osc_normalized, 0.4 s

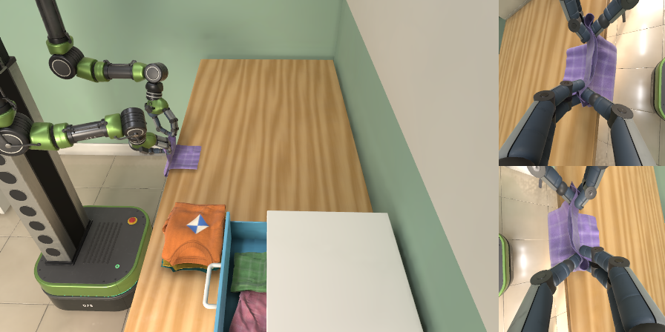R 451 -18 861, 48 48 -73, 84 -3 54, 0, tips 0 -6 146, 12 5 148, -12 3 147. L 453 83 861, 48 -48 -73, -84 -2 -54, 0, tips 0 6 146, 12 -4 147, -12 -4 147. Base. Camera 804 -1090 1765, -3 74 -67, 100 3 -1

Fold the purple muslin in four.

[0.145, -0.002, -0.029, -0.005, 0.159, 0.000, 1.00, 0.000, 0.000, 0.000, 0.000, 0.000, 0.000, 0.000, 0.000, 0.000, 0.158, 0.002, -0.029, 0.010, 0.158, 0.000, 1.00, 0.000, 0.000, 0.000, 0.000, 0.000, 0.000, 0.000, 0.000, 0.000, 0.000, 0.000, 0.000]
